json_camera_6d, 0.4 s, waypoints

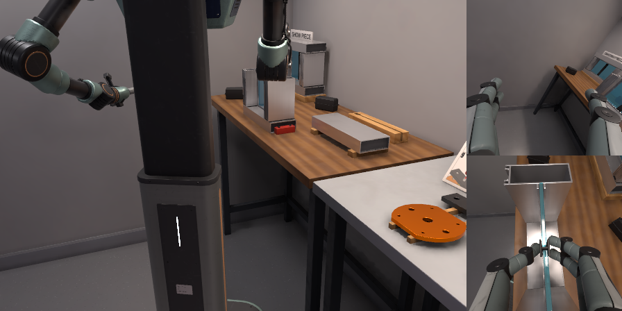R 143 -326 1661, -9 58 81, 95 -18 24, 9, tips 0 -13 144, 12 14 146, -12 13 146. L -395 -233 1519, 16 -17 97, 92 -32 -21, 126, tips 0 75 145, 12 -74 147, -12 -74 147. Base. Camera 1386, -4 -93 -37
{"right": {"position": [0.143, -0.326, 1.661], "rotation": [-0.283, -0.795, 0.536, 0.955, -0.181, 0.237], "gripper": 0.009, "thumb": [0.000, -0.013, 0.144], "index": [0.012, 0.014, 0.146], "middle": [-0.012, 0.013, 0.146]}, "left": {"position": [-0.395, -0.233, 1.519], "rotation": [-0.351, -0.930, -0.108, 0.923, -0.325, -0.205], "gripper": 0.126, "thumb": [0.000, 0.075, 0.145], "index": [0.012, -0.074, 0.147], "middle": [-0.012, -0.074, 0.147]}, "base": [0.000, 0.000, 0.000]}

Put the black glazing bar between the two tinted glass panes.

{"right": {"position": [0.142, -0.324, 1.662], "rotation": [-0.283, -0.794, 0.538, 0.955, -0.180, 0.237], "gripper": 0.013, "thumb": [0.000, -0.014, 0.144], "index": [0.012, 0.016, 0.146], "middle": [-0.012, 0.016, 0.146]}, "left": {"position": [-0.396, -0.232, 1.519], "rotation": [-0.350, -0.931, -0.107, 0.924, -0.324, -0.204], "gripper": 0.126, "thumb": [0.000, 0.075, 0.145], "index": [0.012, -0.074, 0.147], "middle": [-0.012, -0.074, 0.147]}, "base": [0.000, 0.000, 0.000]}
